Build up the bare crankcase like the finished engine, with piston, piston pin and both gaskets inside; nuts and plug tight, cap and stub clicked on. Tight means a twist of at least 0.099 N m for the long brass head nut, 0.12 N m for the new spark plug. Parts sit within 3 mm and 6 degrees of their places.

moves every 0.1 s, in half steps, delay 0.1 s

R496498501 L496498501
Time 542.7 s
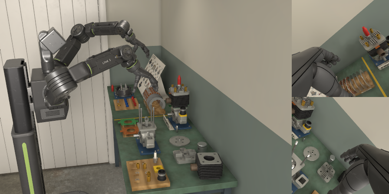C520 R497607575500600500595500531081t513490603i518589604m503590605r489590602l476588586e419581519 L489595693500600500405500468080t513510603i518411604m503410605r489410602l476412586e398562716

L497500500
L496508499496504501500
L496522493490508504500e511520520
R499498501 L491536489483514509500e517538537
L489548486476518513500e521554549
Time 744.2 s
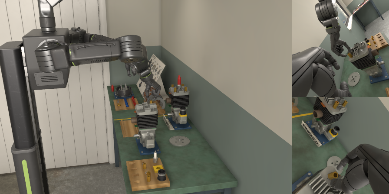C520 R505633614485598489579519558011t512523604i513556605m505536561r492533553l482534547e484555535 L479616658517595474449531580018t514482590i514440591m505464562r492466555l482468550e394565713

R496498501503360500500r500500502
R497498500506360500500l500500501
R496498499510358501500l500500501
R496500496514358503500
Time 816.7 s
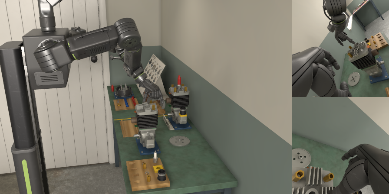C520 R507630595503600499595497468052t513494604i513579603m506537563r492534556l482532550e480539543 L479616658517595474449531580018t514482590i514440591m505464562r492466555l482468550e394565713

R477522415500458500500t500513490i500489488e507508400
R477536412501454501500t500512487i501490494e503518395
R476542414500454503500t500511490i501489498e498534385
R476542417500454503500t501511494i501492499e491550373
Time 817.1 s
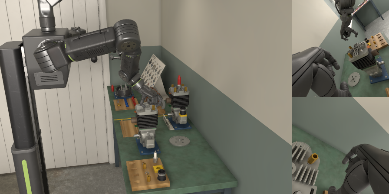C520 R503635581503600500600497494029t513509593i514564592m506537563r492534556l482532550e481541525 L479616658517595474449531580018t514482590i514440591m505464562r492466555l482468550e394565713

R476542417499454501500t501510498i500495500e480562359
R477546415500454500500t500505499i500497500e467566360
R477550415501454501500e453568366
R479554419501454501500e445562377
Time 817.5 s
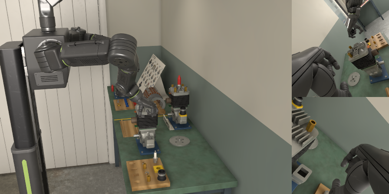C520 R500643567502600501598498522017t513518590i514558592m506537563r492534556l482532550e477552501 L479616658517595474449531580018t514482590i514440591m505464562r492466555l482468550e394565713

R479558425501454501500t500501500e439564391
R481566434500454500500t501503500e439562411
R484574442499454501500t501502500e448562434
R486582452499452501500i500497499m500500499r500500499l500500499e459560456
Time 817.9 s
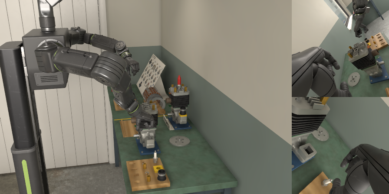C520 R497654555501600501588499548015t514520590i514558592m506537563r492534556l482532550e467563484 L479616658517595474449531580018t514482590i514440591m505464562r492466555l482468550e394565713

R490588462499454501500t500501500i500499500m499500500r500499500l500501500e467560470
R493594473500460500500i500501500e476570487
R494598483500468500500i500501500e484574501
R496596490i500501500
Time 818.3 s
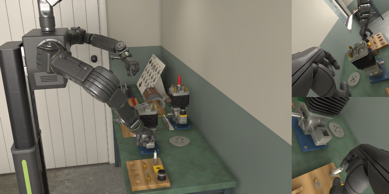C520 R496670549500600500573500569014t514521590i514558591m505537562r492533556l482533550e462575481 L479616658517595474449531580018t514482590i514440591m505464562r492466555l482468550e394565713

R496586496r500501500l500499500
R497556500
R497526500
hold
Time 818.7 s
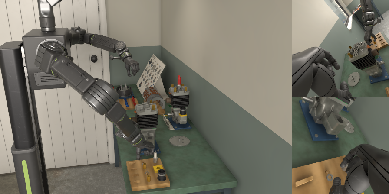C520 R495682549499600500570500571014t514521590i514558591m505537562r492534556l482532550e461584483 L479616658517595474449531580018t514482590i514440591m505464562r492466555l482468550e394565713

hold
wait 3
R500498503
hold
hold
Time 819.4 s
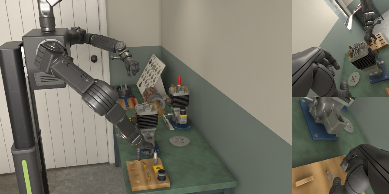C520 R495682549500600500570500571014t514521590i514558591m505537562r492534556l482532550e461584484 L479616658517595474449531580018t514482590i514440591m505464562r492466555l482468550e394565713

hold
R497510497
R499520496
R499530496
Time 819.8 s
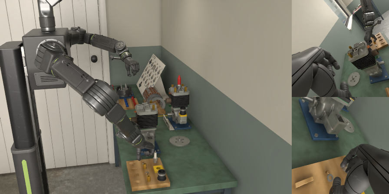C520 R495683549500600500570500571014t514521590i514558591m505537562r492534556l482532550e461585484 L479616658517595474449531580018t514482590i514440591m505464562r492466555l482468550e394565713

R499534499
R499532499
R497526500
R499516499
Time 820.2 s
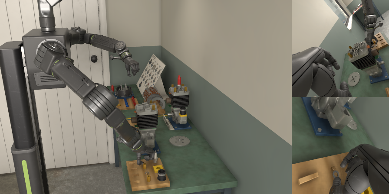C520 R495689549499600500570500571014t514521590i514558591m505537562r492534556l482532550e460589485 L479616658517595474449531580018t514482590i514440591m505464562r492466555l482468550e394565713

R497508500
R499504499
hold
hold
Rt500503500i500498500m501500500
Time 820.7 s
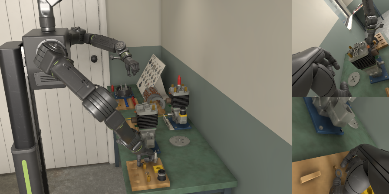C520 R495690549500600500570500571014t514521590i514558591m505537562r492534556l482532550e460591486 L479616658517595474449531580018t514482590i514440591m505464562r492466555l482468550e394565713

Rt500505500i500496500
Ri500496501
Ri500496501
Ri500496501
Rt500501500i500495500
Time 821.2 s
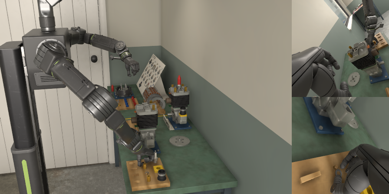C520 R496690549500600500570500571007t514526590i515553591m506537562r492534556l482532550e460590486 L479616658517595474449531580018t514482590i514440591m505464562r492466555l482468550e394565713

Rt500502500i500495500
Rt501503500i501495500
Rt500499500i500500501
Rt501501499i501498499m500500499r500500499l501501499
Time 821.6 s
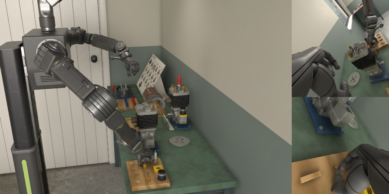C520 R496690549500600500570500571004t514526591i515550592m506537562r492534556l482532550e460590486 L479616658517595474449531580018t514482590i514440591m505464562r492466555l482468550e394565713

Rt501503498i501497498m500500497r500500497l501500498
R499496499
R497492500t500505498i500496498m500500497l501500498
R499484499m500500497r500500498l501500498
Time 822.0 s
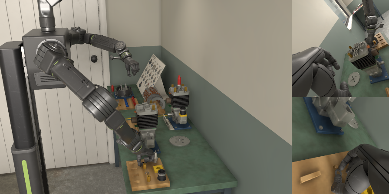C520 R495690549500600500570500571004t515526590i516549591m506537560r492534553l482533548e460590486 L479616658517595474449531580018t514482590i514440591m505464562r492466555l482468550e394565713

R497478500r500500498
R499466499m500500497r500500498l500500498
R497458500
R499464499m500500497r500500498l500500498
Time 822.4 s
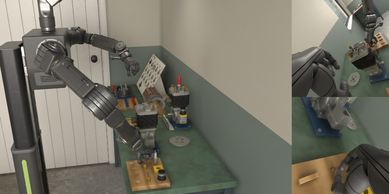C520 R495685549500600500570500571004t514526590i515549591m506537556r492534551l483533546e460586484 L479616658517595474449531580018t514482590i514440591m505464562r492466555l482468550e394565713

hold
hold
hold
R499460499e508466494
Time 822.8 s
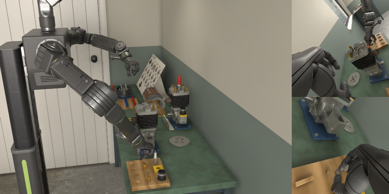C520 R495682549500600500570500571004t514526590i515549591m506537554r492534550l482533545e461584483 L479616658517595474449531580018t514482590i514440591m505464562r492466555l482468550e394565713

R499420501e508436483
R499384507503500497500e499420470
R496374518504502496500r500501499l500501500e489430469
R494376540506504494500
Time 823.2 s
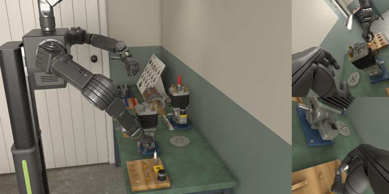C520 R496669550501600501571499571004t514526590i515549591m506537554r492534550l482533545e460573479 L479616658517595474449531580018t514482590i514440591m505464562r492466555l482468550e394565713

R494382562506504494500
R495398585507504493500
R495414602507504493500
R493430615507504493500e557492562
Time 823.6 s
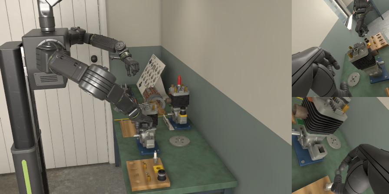C520 R495649561505600504572493569004t514526590i515549591m506537554r492535549l482534545e463568481 L479616658517595474449531580018t514482590i514440591m505464562r492466555l482468550e394565713

R492438622507506493500
R492446624507506493500
R492456622507506493500
R492478602507504493500e547516589
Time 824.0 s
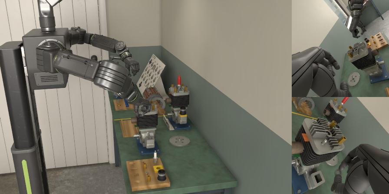C520 R494639582509599508574488566004t514526590i515549591m506537554r492535549l482534545e474568495 L479616658517595474449531580018t514482590i514440591m505464562r492466555l482468550e394565713

R493498578
R494508545
hold
R499502501501500499500
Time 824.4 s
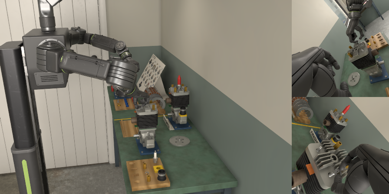C520 R493638595511599510575485565004t514526590i515549591m506537554r492535549l482534545e478571505 L479616658517595474449531580018t514482590i514440591m505464562r492466555l482468550e394565713

R499500496
hold
hold
hold
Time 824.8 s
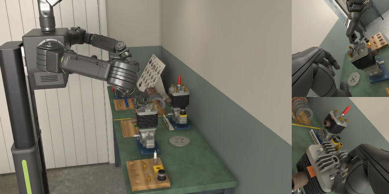C520 R493638595512599510575484565004t514526590i515549591m506537554r492535549l482534545e478571505 L479616658517595474449531580018t514482590i514440591m505464562r492466555l482468550e394565713

R497500497
R497500494
hold
hold
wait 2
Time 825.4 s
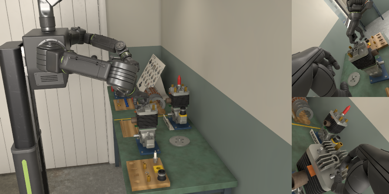C520 R493638595512599510575484565004t514526590i515549591m506537554r492535549l482534545e478571504 L479616658517595474449531580018t514482590i514440591m505464562r492466555l482468550e394565713

R497502500
R494502500
R494504500
R496504499
R499504499
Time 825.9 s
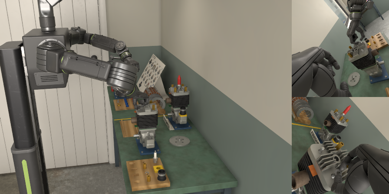C520 R492639595512599510575484564004t514526590i515549591m506537554r492535549l482534545e478572505 L479616658517595474449531580018t514482590i514440591m505464562r492466555l482468550e394565713

R501502499
R503502500
hold
R499502499
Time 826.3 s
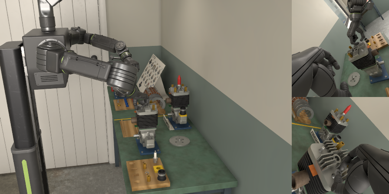C520 R493639596512599510575484565004t514526590i515549591m506537554r492535549l482534545e478572505 L479616658517595474449531580018t514482590i514440591m505464562r492466555l482468550e394565713

R499502499
R499504499
R499504499
hold
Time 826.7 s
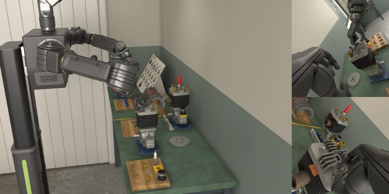C520 R493640596512599510575484565004t514526590i515549591m506537554r492535549l482534545e478573505 L479616658517595474449531580018t514482590i514440591m505464562r492466555l482468550e394565713

hold
hold
Rt500504498i500497499r500501499
Rt500501500i500499500r500501500
Rt500499500i500501500r500499500
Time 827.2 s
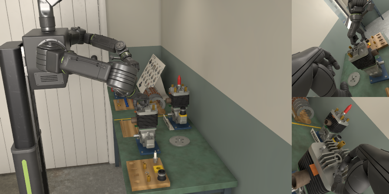C520 R493640596512599510575484565005t514526590i515549591m506537554r492535548l482534544e478573505 L479616658517595474449531580018t514482590i514440591m505464562r492466555l482468550e394565713

Rt500498500i500502500r500499500
Rt500497500i500503500
R497500497t500497500i499504500m500500501r500500501
Rt500499500i499504500m500500504l500500501
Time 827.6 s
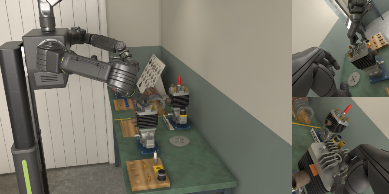C520 R493640596512599510575484565009t514523590i515552591m506537554r492534549l482534545e478573505 L479616658517595474449531580018t514482590i514440591m505464562r492466555l482468550e394565713

Rm500500505r499501504
Rm500500505r500500504l500499504
R500492497m500500504r500500503
R500486497m499500503r500500502
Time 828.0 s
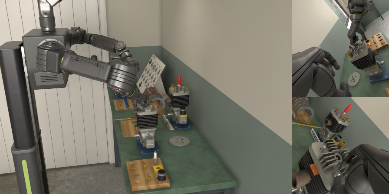C520 R493640595512599510575484565010t514523590i515555591m506537560r492534553l482533548e478573505 L479616658517595474449531580018t514482590i514440591m505464562r492466555l482468550e394565713

R499472499r500500502
R497464497l500500501
R497470497m500500501l500500501
Rr500499501
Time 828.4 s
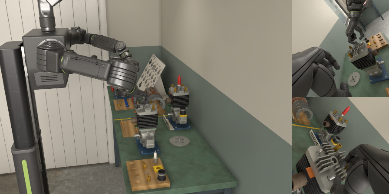C520 R493635595512599510575484564010t514523590i514555591m505537562r492534555l482533549e478570504 L479616658517595474449531580018t514482590i514440591m505464562r492466555l482468550e394565713

hold
hold
R500496475499510501500
R503496449499522501500t500498500i500503500e487496470
R503508424497534503500e480502460
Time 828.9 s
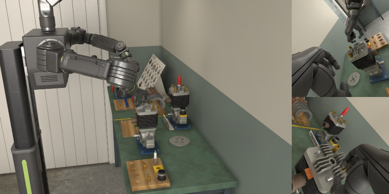C520 R493635594512599510577485562010t514523590i514555591m505536562r492534556l482533550e477570502 L479616658517595474449531580018t514482590i514440591m505464562r492466555l482468550e394565713

R504526411499540504500t500498500e474512455
R504540405497544506500
R504548405497544506500
R505550407497544506500
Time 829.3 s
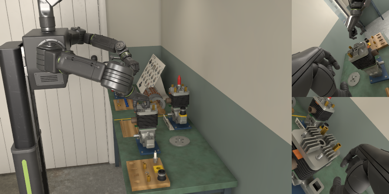C520 R494639579511599506590488543013t514521590i514558592m505537562r492534556l482533550e472573493 L479616658517595474449531580018t514482590i514440591m505464562r492466555l482468550e394565713

R504550408497544506500e470522465
R505550407497544506500e470518465
R504550408497544506500e472516469
R505550407499546504500e472518472
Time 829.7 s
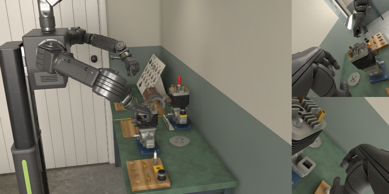C520 R496648563508600502598492518013t514521590i514558592m505537562r492534556l482533550e466576487 L479616658517595474449531580018t514482590i514440591m505464562r492466555l482468550e394565713

R505550407500546506500
R504552408500544506500
R504556411500544506500
R504562417500544506500
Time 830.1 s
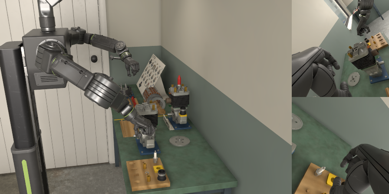C520 R497657547505600500599495491013t514521590i514558592m505537562r492534556l482533550e461579481 L479616658517595474449531580018t514482590i514440591m505464562r492466555l482468550e394565713

R506568421500544506500
R504576434501544504500e497528508
R501584448501542504500e506532520
R501584467501530504500
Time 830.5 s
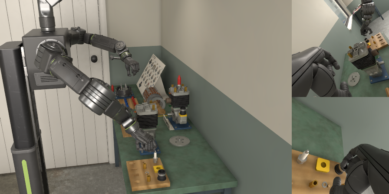C520 R498670533502600500594499465013t514521590i514558592m505537562r492534556l482533550e459584482 L479616658517595474449531580018t514482590i514440591m505464562r492466555l482468550e394565713

R500576483500516503500
R500550494
R499524499
hold
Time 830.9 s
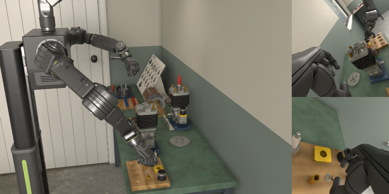C520 R498682530500600500589500455013t514521590i514558592m505537562r492534556l482533550e460589485 L479616658517595474449531580018t514482590i514440591m505464562r492466555l482468550e394565713

hold
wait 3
R499498501
hold
hold
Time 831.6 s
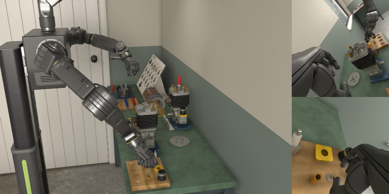C520 R498682531500600500590500456013t514521590i514558592m505537562r492534556l482533550e460589485 L479616658517595474449531580018t514482590i514440591m505464562r492466555l482468550e394565713

R497500500
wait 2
R497508500
R497518500
R497528500
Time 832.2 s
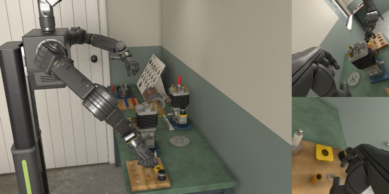C520 R498683531500600500590500456013t514521590i514558592m505537562r492534556l482533550e460590486 L479616658517595474449531580018t514482590i514440591m505464562r492466555l482468550e394565713

R499532499
R499528499
R499524499
R499514499
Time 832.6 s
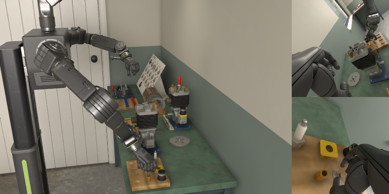C520 R498688531500600500590500456013t514521590i514558592m505537562r492534556l482533550e460593488 L479616658517595474449531580018t514482590i514440591m505464562r492466555l482468550e394565713

R497510500
hold
hold
hold
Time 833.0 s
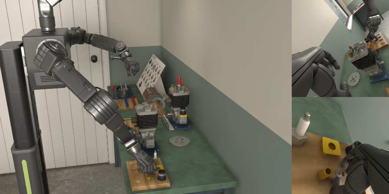C520 R498690531500600500590500456013t514521590i514558591m505537562r492534556l482533550e460594489 L479616658517595474449531580018t514482590i514440591m505464562r492466555l482468550e394565713

R499500499t500505500i500495500
hold
hold
Rt501502500i501496501
Ri501496501
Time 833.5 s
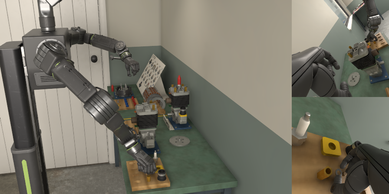C520 R498690531500600500590500456007t514526590i515554591m505537562r492534556l482533550e460594489 L479616658517595474449531580018t514482590i514440591m505464562r492466555l482468550e394565713

Rt500501500i500496500
Rt500502500i500495500
Rt500499500i499500500
Rt500501499i500498499m500500499r500500499
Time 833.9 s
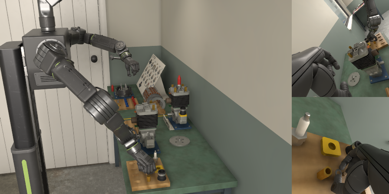C520 R498690531500600500590500456004t514526591i515550592m505537562r492534556l482533550e460594489 L479616658517595474449531580018t514482590i514440591m505464562r492466555l482468550e394565713

Rt501503498i501497498m500500497r500500497l501501498
R499498499t501504498i501495498
R499494499m500500497
R499488499m500500497r500500498l500500498
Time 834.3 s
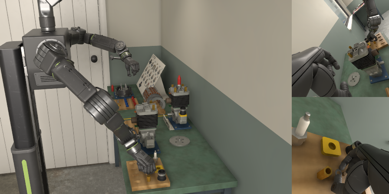C520 R498690531500600500590500456004t515526590i515549591m505537560r492534553l482533548e460594488 L479616658517595474449531580018t514482590i514440591m505464562r492466555l482468550e394565713

R499482499t500503499i500497499r500500498
R499472499i500498499m500500498l500500498e504482493
R497460500r500501499e504474487
R499458499
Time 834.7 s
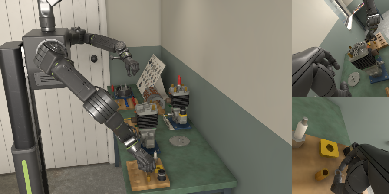C520 R498686531500600500590500456004t515526591i515549592m505537557r492533551l482533546e460591487 L479616658517595474449531580018t514482590i514440591m505464562r492466555l482468550e394565713

hold
R500488500
hold
hold
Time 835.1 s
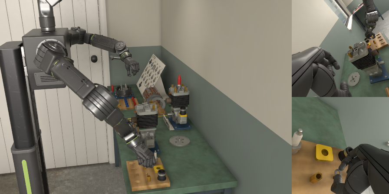C520 R498682531500600500590500456004t515526591i515549592m505537556r492534551l482534545e460589486 L479616658517595474449531580018t514482590i514440591m505464562r492466555l482468550e394565713

R499460499
R497420500
R497384508499494496500e491444463
R494376520497486492500e494446472
